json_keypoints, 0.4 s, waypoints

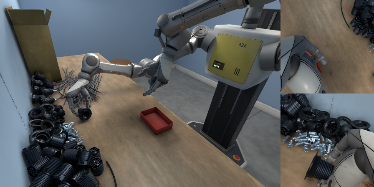R 859 -185 29, -5 42 -90, 99 12 0, 18, tips 15 26 134, 16 71 135, 7 49 67, -11 47 60. L 623 -64 172, 49 -56 -66, -18 -81 55, 51, tips 11 -5 134, 16 -97 135, 7 -47 80, -11 -43 71. Camera 934 392 455, -47 -72 -51, -85 53 4
{"right": {"points": [865.5, -235.9, 137.7, 839.9, -187.5, 29.2, 878.0, -183.0, 29.0], "thumb": [14.5, 25.7, 133.8], "index": [16.1, 71.0, 135.1], "middle": [7.5, 49.3, 67.3], "ring": [-10.9, 47.2, 60.0]}, "left": {"points": [563.5, 3.0, 252.1, 616.2, -93.3, 191.9, 628.9, -35.5, 152.6], "thumb": [11.1, -4.9, 133.9], "index": [16.2, -97.3, 135.3], "middle": [6.8, -47.0, 79.9], "ring": [-10.7, -43.3, 70.8]}}

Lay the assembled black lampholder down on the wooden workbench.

{"right": {"points": [865.2, -234.4, 129.7, 847.2, -186.4, 20.6, 870.0, -183.6, 20.5], "thumb": [18.5, 44.0, 129.0], "index": [19.0, 52.1, 129.1], "middle": [7.5, 49.3, 67.5], "ring": [-10.9, 47.1, 60.1]}, "left": {"points": [563.5, 3.0, 252.0, 616.1, -93.4, 192.1, 629.0, -35.4, 152.5], "thumb": [11.2, -4.6, 133.9], "index": [16.2, -97.5, 135.3], "middle": [6.8, -47.0, 80.0], "ring": [-10.8, -43.3, 70.9]}}
